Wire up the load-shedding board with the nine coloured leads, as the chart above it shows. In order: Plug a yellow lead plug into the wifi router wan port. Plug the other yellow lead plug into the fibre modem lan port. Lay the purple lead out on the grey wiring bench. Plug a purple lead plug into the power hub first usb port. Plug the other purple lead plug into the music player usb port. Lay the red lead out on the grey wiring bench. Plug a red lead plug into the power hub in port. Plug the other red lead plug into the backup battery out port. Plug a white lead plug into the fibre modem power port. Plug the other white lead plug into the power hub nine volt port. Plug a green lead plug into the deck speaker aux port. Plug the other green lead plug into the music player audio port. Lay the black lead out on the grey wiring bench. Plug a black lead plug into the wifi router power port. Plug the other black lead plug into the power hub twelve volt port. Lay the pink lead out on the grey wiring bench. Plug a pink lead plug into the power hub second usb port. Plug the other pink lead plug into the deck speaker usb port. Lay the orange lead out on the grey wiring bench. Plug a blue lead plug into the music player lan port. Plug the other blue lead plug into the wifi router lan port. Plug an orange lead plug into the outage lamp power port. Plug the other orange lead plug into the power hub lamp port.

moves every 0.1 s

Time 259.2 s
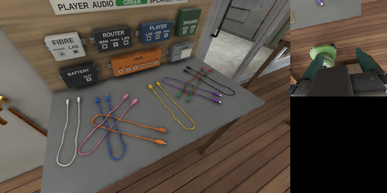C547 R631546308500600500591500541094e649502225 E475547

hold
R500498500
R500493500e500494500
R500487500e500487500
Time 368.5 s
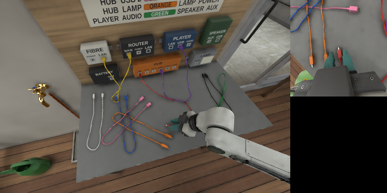C557 R537641298450584523542500591026e630582230 E486557

R500518500
R500510500
hold
hold
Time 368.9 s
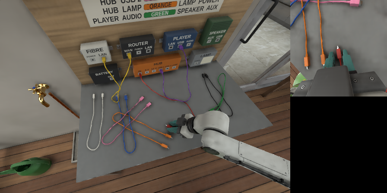C557 R537646298450584523542500591026e629583229 E486557

R500499500500500500474
hold
hold
hold
hold
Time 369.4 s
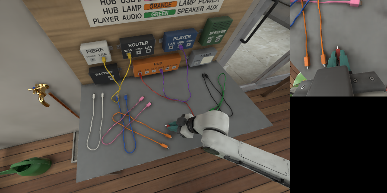C557 R537646298450584523542500591011e629583229 E486557

hold
hold
hold
R498485501
R494470503500501500500
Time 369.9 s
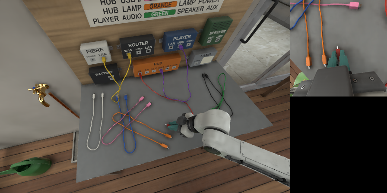C557 R536642299451584523542500591011e629583230 E486557

R483461506500505500500
R472461511500509500500
R463466515500511500500
R458474518500513500500
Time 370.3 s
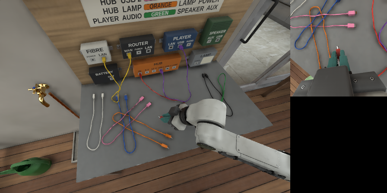C557 R524627304454584529554500584011e623588238 E486557

R453483520500514500500
R451489521501515500500
R451493521501516500500
R451495520501517500500
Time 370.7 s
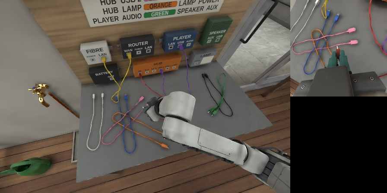C557 R504622313462584538571500570011e600600251 E486557

R451498521501517501500
R452499522501516501500
R453499524501516500500e447499530
R453499525502516500500e451490535
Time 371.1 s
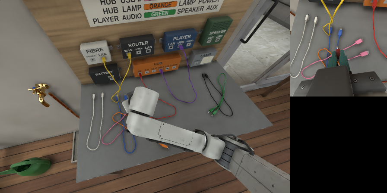C557 R484622322472584546586500551011e575604262 E486557

R454499528502515500500e454484536
R456498531502514501500e455479534
R459498536501513501500e456476532
R463498540501512501500e458473529
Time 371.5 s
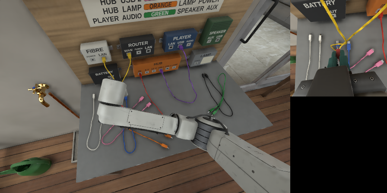C557 R466622335482584552595500532011e556596276 E486557

R471499545501510501500e464472526
R479500549501507500500
R486508548
R489515543
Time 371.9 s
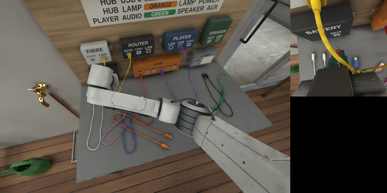C557 R458625354488584554597499524011e542585285 E486557

R494520531
R497520518
R499513509
hold
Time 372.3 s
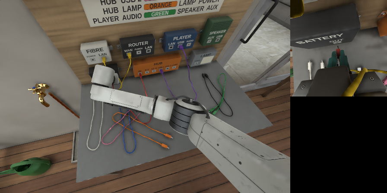C557 R456632361487583554597500524011e537583286 E486557

hold
hold
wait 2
R500499503
R499499506
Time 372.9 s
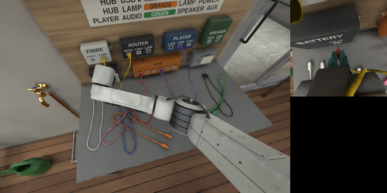C557 R456631361487583554597500524011e537583286 E486557

R498499507
R498500506500500501500
R499500506
R499499507
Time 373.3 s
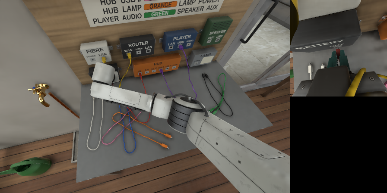C557 R455631364486583554597500524011e535581287 E486557

R498499508
R498499509e496493505
R497500511
R498500511
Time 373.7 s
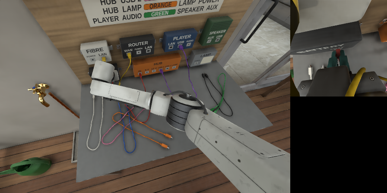C557 R455631366487584553597500524011e534579288 E486557

R498499509
hold
hold
R499500504
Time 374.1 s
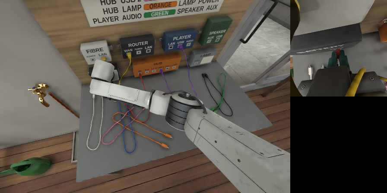C557 R455631366487584553597500524011e533579288 E486557

R500500500
R501500499
R501499499501500500500
hold
hold
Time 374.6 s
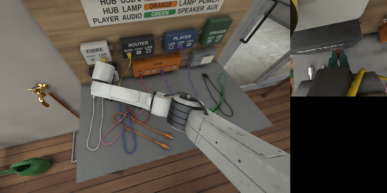C557 R455631365486583554597500524011e535580287 E486557

R500499499500500500515
hold
hold
hold
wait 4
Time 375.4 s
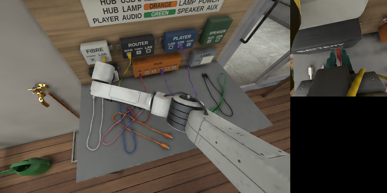C557 R455631365486583554597500524023e535580287 E486557

hold
hold
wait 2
R503489492
R505479482500500500503
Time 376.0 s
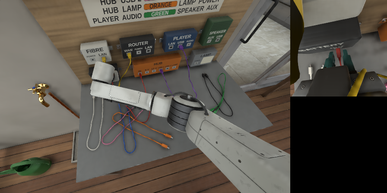C557 R455630364486583554597500524026e536581287 E486557

R507473472
R508474465e519510496
R510478459499501500500e518512494
R508483458
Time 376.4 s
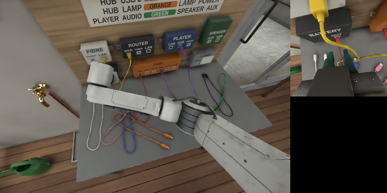C557 R459619350486583554597501524029e544585285 E486557

R493490466499502499500
R476495480
R464503499499502499500
R462511513
